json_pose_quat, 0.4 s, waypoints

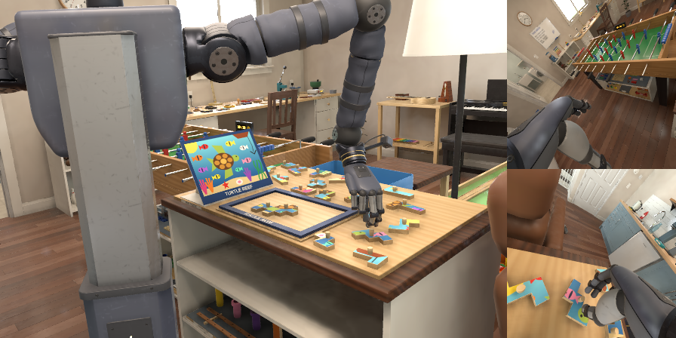R 45 -557 66, 0 0 -100, -100 -3 0, 18, tips 14 30 125, 24 63 125, 6 63 126, -9 41 66, -22 40 60. L 539 219 388, 0 0 -100, -100 0 0, 96, tips 15 12 123, 21 -106 124, 4 -106 125, -13 -107 122, -28 -104 102. Base. Camera -908 -139 473, 96 -14 -25, -16 -99 -5
{"right": {"position": [0.045, -0.557, 0.066], "rotation": [0.000, -0.717, 0.697, -0.002], "gripper": 0.018, "thumb": [0.014, 0.030, 0.125], "index": [0.024, 0.063, 0.125], "middle": [0.006, 0.063, 0.126], "ring": [-0.009, 0.041, 0.066], "little": [-0.022, 0.040, 0.060]}, "left": {"position": [0.539, 0.219, 0.388], "rotation": [0.000, 0.707, -0.707, 0.000], "gripper": 0.096, "thumb": [0.015, 0.012, 0.123], "index": [0.021, -0.106, 0.124], "middle": [0.004, -0.106, 0.125], "ring": [-0.013, -0.107, 0.122], "little": [-0.028, -0.104, 0.102]}, "base": [0.000, 0.000, 0.000]}

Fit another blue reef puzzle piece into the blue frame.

{"right": {"position": [0.040, -0.562, 0.059], "rotation": [-0.002, -0.720, 0.694, -0.001], "gripper": 0.019, "ring": [-0.009, 0.041, 0.065], "little": [-0.021, 0.040, 0.059]}, "left": {"position": [0.540, 0.219, 0.387]}}
